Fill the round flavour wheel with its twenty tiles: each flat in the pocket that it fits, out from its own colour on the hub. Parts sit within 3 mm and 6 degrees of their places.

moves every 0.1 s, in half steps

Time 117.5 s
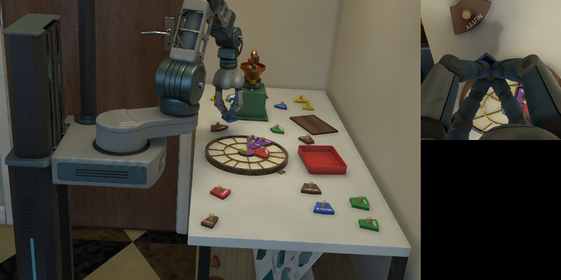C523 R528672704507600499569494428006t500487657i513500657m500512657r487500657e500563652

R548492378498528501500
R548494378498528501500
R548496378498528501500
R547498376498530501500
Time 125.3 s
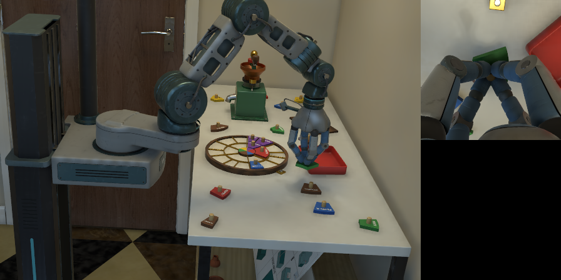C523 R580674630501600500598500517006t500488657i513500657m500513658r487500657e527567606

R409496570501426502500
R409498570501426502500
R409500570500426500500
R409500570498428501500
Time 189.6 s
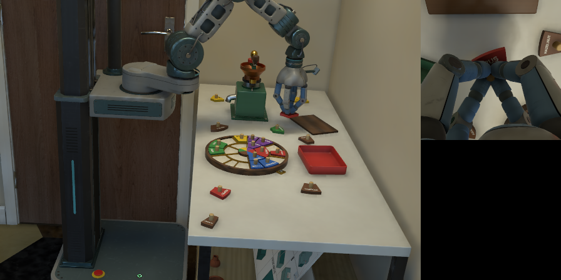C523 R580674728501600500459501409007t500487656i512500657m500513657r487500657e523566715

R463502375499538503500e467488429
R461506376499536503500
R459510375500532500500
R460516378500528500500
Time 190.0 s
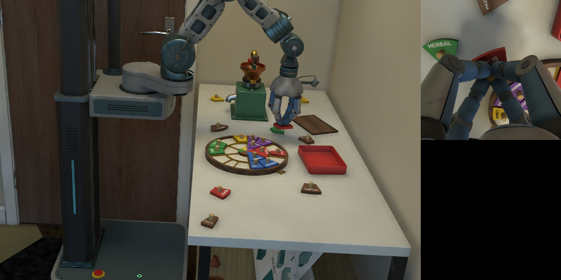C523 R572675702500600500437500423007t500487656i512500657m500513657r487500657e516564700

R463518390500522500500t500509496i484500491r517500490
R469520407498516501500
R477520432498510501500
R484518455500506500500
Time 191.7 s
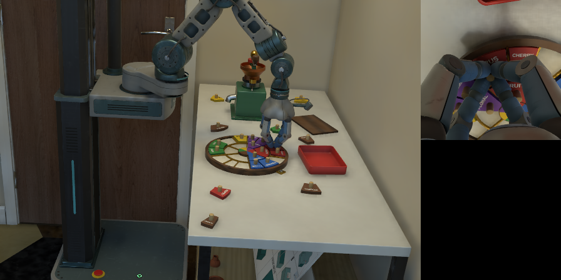C523 R564686679500600501427501432007t500487656i512500657m500513657r487500657e516567688

hold
Rt500507496i488500493m500488493r514500492
R498500501t500502499i496500498m500496498r505500498
Rt500499500i501500500m500501500r499500500
R500500500t500497500i503500500m500503500r497500500
R500498500t500495500i505500500m500505500r495500500
R500494500t500494500i507500500m500506500r494500500
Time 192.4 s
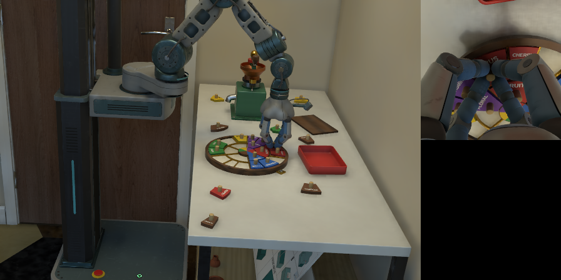C523 R564685679500600501427501432013t500484657i516500657m500516657r484500657e516567688

R501478502
R501462510
R506446532500502500500
R510440558500504500500t500500501
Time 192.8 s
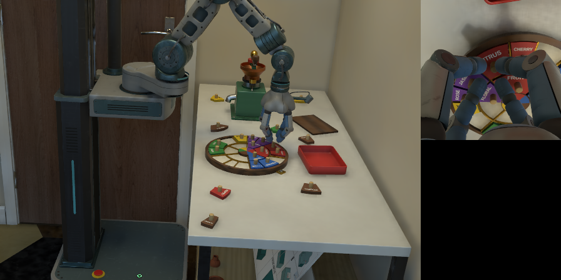C523 R564680680501600501427501432022t500479657i521500657m500520657r479500657e512564690

R517452593499506503500e487484546
R519474620499506503500
R523494635500508500500
R523508635500508500500
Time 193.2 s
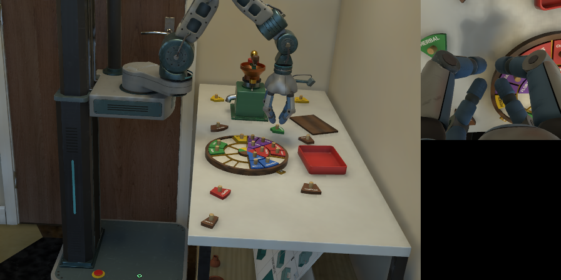C523 R568672700500600500424500435022t500479658i521500657m500521657r479500657e512561701

R520524624500508500500
R515538602500506500500
R510544566500504500500
R506542534
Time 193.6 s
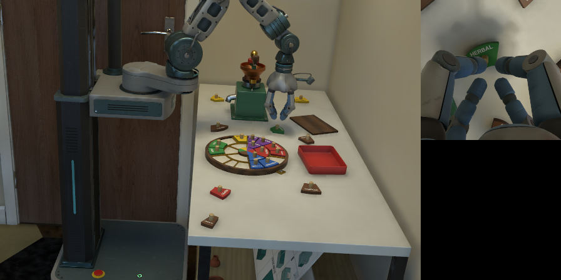C523 R572679725500600500421500439022t500479658i521500657m500521657r479500657e520564714

R501532510
R501520502
R500510500
hold
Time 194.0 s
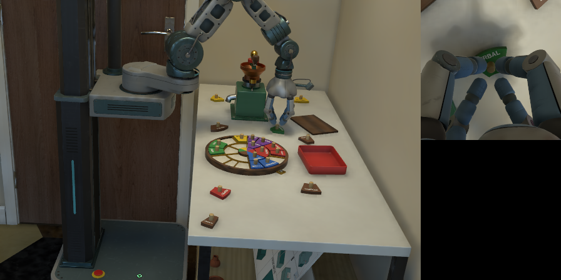C523 R572683727500600500421500439022t500479658i521500657m500521657r479500657e523566715

hold
hold
R499512498t500505500i496500500m500496500r505500500
R499524498
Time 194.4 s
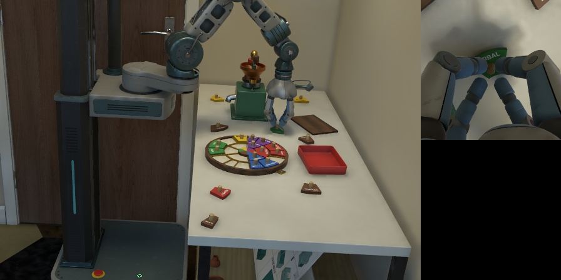C523 R572685727500600500421500439018t500482658i520500657m500519657r481500657e524567715

R499526498t500506499i496500500m500496500
R500518500t500506500i496500500m500496500r505500500
R498508501t500505500i496500500m500496500r505500500
Rt500505500i496500500m500496500r505500500
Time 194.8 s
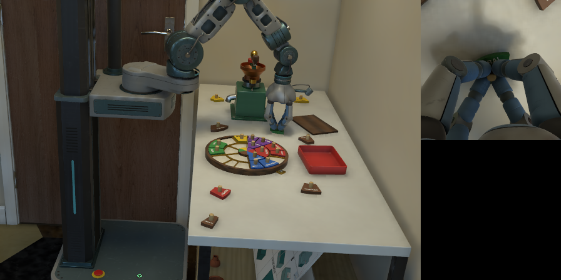C523 R572688727500600500421500439009t500487658i515500657m500516658r486500658e526568716

R500502500t500499499i496500500m500501500r499500500
R500500500t500503498i498500499m500496498r504500498
R499488498500498500500t500508496i491500495m500489494r511500494
R496472495500494500500t500512494i486500491m500483491r517500491
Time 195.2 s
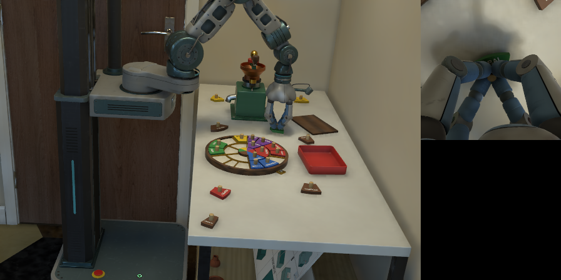C523 R572687726500600500421500438007t500488657i513500657m500515657r487500657e526568716

R486454481500476500500t500509496i488500494m500486493r514500493
R475446468500454500500i489500494r513500493
R464452451500434500500t500509496i488500494m500486493r514500493e441476453
R457464442501420502500t500510495i486500493m500484492r515500492
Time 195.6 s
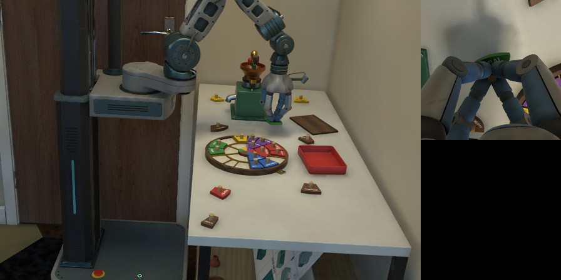C523 R566677719501600500448500414007t500489657i513500657m500515657r487500657e516563710

R455476437501414502500t500511494i485500491m500482490r517500490
R454486439500412500500t500512494i484500491m500481490r518500490
R453492437500412500500
R452494435500414500500
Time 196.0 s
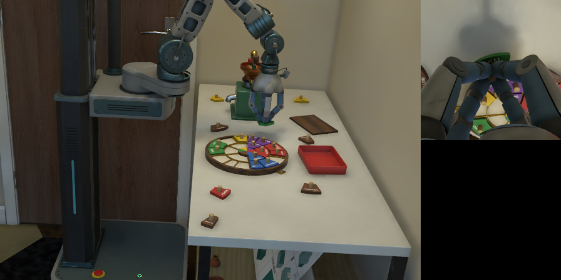C523 R558674708501600500501500400006t500489657i513500657m500515657r487500657e505559701

R453496437499414503500
R454496439498412501500
R455498437500412500500
R452500435501412502500
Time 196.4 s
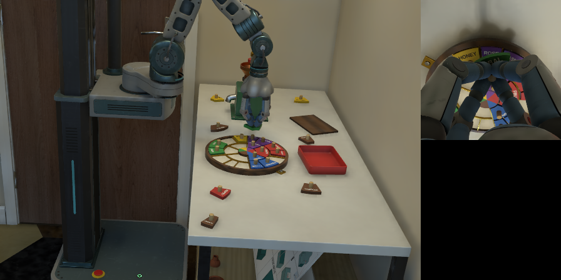C523 R547673693501600500565500424006t500489657i513500657m500515657r487500657e496558693

R453502437501412502500
R454504439500412500500
R453508437500412500500
R454510439498414501500
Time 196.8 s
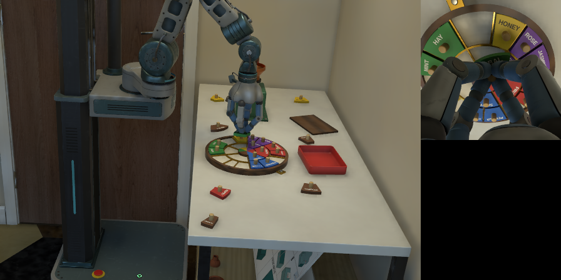C523 R538674681500600501595500470006t500489657i513500657m500515657r487500657e488557686

R460516445498422501500
R467520454500434500500
R475526466500454500500e495512476
R485526479500472500500
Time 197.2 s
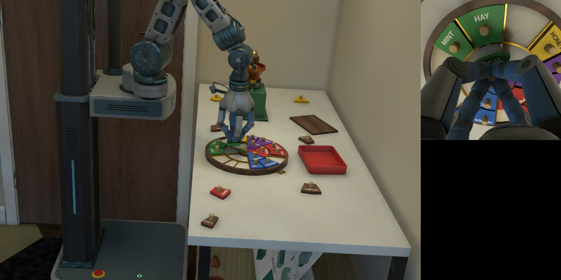C523 R530679671500600501598500518006t500489657i513500657m500515657r487500657e485558681

R493522492498486501500
R499516498498494501500t500509494i487501492m499484491r515501491
R500508500t500508496i489501494m499487493r513501493
Ri489501494m499486493r513501493
